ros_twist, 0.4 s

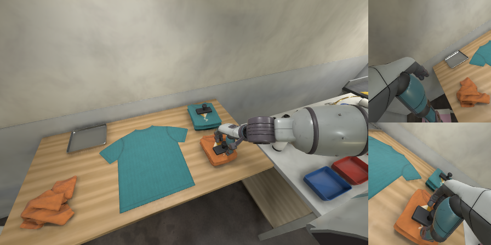R 511 -350 100, 0 -1 -100, 100 3 0, 62, tips 22 17 153, 30 99 155, 6 99 155. L 466 555 414, 0 0 -100, -100 0 0, 119, tips 21 13 152, 30 -130 154, 6 -130 154. Base. Head -20 45. Camera 188 -28 674, 66 -24 -71, -34 -94 0

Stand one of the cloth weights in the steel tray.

right_twist: {linear: {x: -0.001, y: 0.000, z: -0.025}, angular: {x: 0.00, y: 0.00, z: 0.00}}
right_gripper: {position: 0.062}
right_thumb: {thumb_x: 0.000, thumb_y: 0.000, thumb_z: 0.000}
right_index: {index_x: 0.000, index_y: 0.000, index_z: 0.000}
right_middle: {middle_x: 0.000, middle_y: 0.000, middle_z: 0.000}
left_twist: {linear: {x: 0.000, y: 0.000, z: 0.000}, angular: {x: 0.00, y: 0.00, z: 0.00}}
left_gripper: {position: 0.119}
left_thumb: {thumb_x: 0.000, thumb_y: 0.000, thumb_z: 0.000}
left_index: {index_x: 0.000, index_y: 0.000, index_z: 0.000}
left_middle: {middle_x: 0.000, middle_y: 0.000, middle_z: 0.000}
cmd_vel: {linear: {x: 0.000, y: 0.000}, angular: {z: 0.000}}
head: {pan: 0.00, tilt: 0.00}
